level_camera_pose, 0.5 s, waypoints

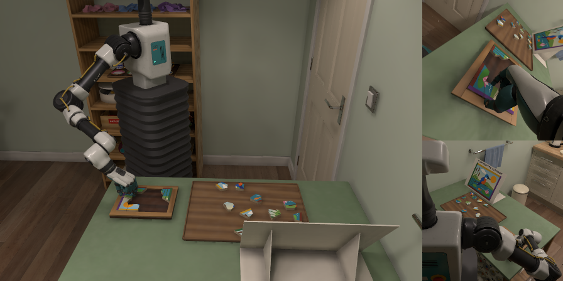R -364 863 1110, -4 100 0, 100 4 -4, 23, tips 15 20 124, 15 73 126, 7 44 67, -10 41 60, -21 41 54. Base. Camera 898, 0 48 88, 100 1 0
R409716528496600500600504496023t500500500i500500500m500500500r500500500l500500500 B500500500

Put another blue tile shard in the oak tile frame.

R409716527495600499600505496028t500496500i500505500l501500500
